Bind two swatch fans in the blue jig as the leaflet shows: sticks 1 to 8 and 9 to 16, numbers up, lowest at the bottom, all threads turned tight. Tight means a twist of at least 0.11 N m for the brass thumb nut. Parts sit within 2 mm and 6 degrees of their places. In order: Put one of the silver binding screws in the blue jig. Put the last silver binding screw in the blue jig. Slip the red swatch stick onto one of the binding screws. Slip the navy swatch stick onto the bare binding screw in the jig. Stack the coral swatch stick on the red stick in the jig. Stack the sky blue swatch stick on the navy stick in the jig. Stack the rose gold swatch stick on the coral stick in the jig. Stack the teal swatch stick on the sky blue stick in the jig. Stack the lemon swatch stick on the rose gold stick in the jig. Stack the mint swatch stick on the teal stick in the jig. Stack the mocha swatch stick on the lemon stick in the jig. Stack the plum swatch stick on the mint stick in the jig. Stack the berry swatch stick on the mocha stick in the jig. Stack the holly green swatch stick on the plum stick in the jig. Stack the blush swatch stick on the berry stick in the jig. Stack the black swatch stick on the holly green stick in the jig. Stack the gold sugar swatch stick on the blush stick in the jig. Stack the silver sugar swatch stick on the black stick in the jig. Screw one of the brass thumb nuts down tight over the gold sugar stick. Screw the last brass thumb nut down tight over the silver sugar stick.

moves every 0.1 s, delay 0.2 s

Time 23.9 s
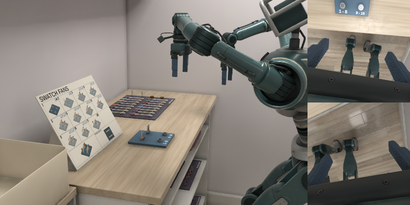C516 R595599717500600500542500591110e665525737 L529575636500600499542501591110e544532564

hold
B500499502
B500497506
B499493512
B499490518
B499486524
B499483530
B499480535
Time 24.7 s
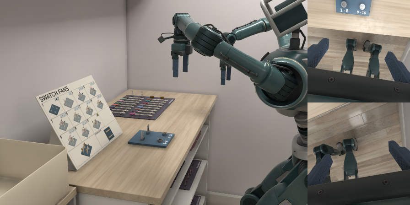C516 R593599718500600500539500592110e662525740 L530575635500600499539500592110e547532563

B499477541
B499474546
B499471551
B499469555
B499467559
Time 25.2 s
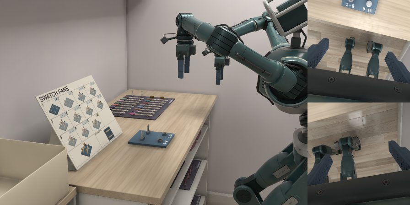C516 R585599719500600501527499596110e650525750 L533575629500600500526500597110e560532560

B499465562
B499463565
B498462567
B499461569
B499460571
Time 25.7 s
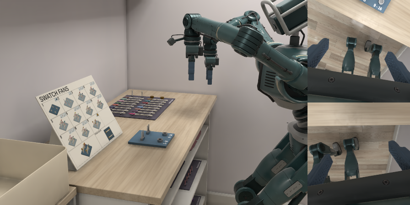C516 R571599720500600501505499600110e628525764 L540575620500600500505500600110e581532558

B499459573
B499459573
B499459572
B499459572
B499460570
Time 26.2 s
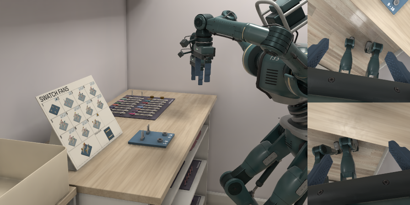C516 R555599716500600500479500598110e599525774 L551575612500600500479500598110e606532563

B499461569
B499463567
B499464564
B499466561
B499468557
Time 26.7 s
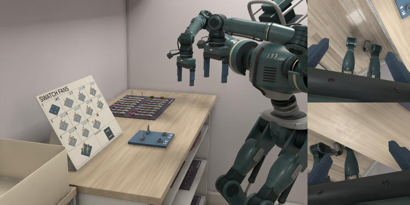C516 R540599709500600500455500589110e568525776 L563575607500600500455500589110e629532573

B499470553
B499472549
B499475544
B499478539
B499481533
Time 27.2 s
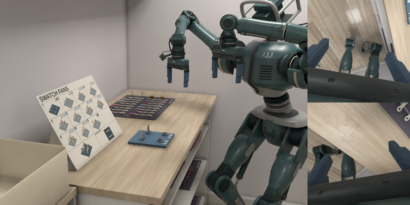C516 R530599701500600500438500579110e544525772 L573575606500600500438500578110e644532586

B499485527
B499488522
B499491516
B499495510
hold
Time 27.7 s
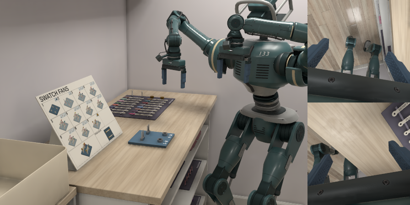C516 R525599695500600500429500571110e531525767 L579575606501600500429500571110e652532594

hold
hold
hold
hold
hold
hold
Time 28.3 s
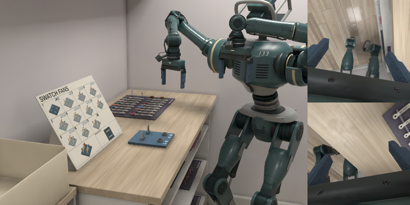C516 R525599694500600500428500570110e529525766 L580575606501600500428500569110e653532595

R498500501500501500500
R495499504500502501500
R491499508500505502500e504499507
R488498513501508503500e507497509
R483497518501510503500e509497512
R480497522501512503500e510498516
R478498526501514504500e512499518
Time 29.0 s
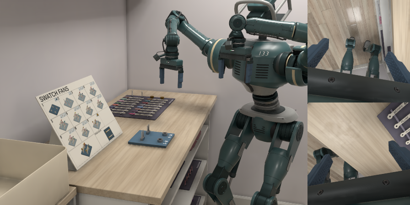C516 R522599697497600501433498574110e531525769 L580575606501600500428500569110e653532595

R478498530501516504500e514500521
R477498533500517504500e515502523
R478499536500518503500e515504524
R480502538500519503500e515506524
R482504540499520502500e516509525
